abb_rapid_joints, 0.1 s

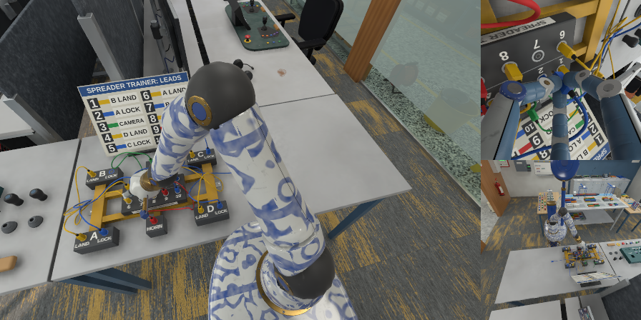R joints -24 36 21 122 -9 -14 -9, 426 400 920, 33 56 -76, 44 63 65, 6, tips 0 -7 145, 12 5 146, -11 5 146. Torso joints 571. Base. Camera 11 135 1585, 56 -13 -81, -23 -97 0
MoveAbsJ [-24.3,35.6,21.1,121.8,-9.0,-13.7,-9.3], vmax, fine, tool0;
g_MoveTo 5.5;
Set_thumb [0.0,-7.2,144.5];
Set_index [11.7,5.0,146.3];
Set_middle [-11.4,4.8,146.3];
Set_torso [571.0];
Set_base [0.0,0.0,0.0];

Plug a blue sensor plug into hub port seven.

MoveAbsJ [-25.4,37.8,19.7,122.2,-8.8,-17.1,-10.1], vmax, fine, tool0;
g_MoveTo 0.0;
Set_thumb [0.0,-5.7,143.8];
Set_index [-8.3,1.0,135.3];
Set_middle [9.5,0.9,134.4];
Set_base [0.0,0.1,0.0];
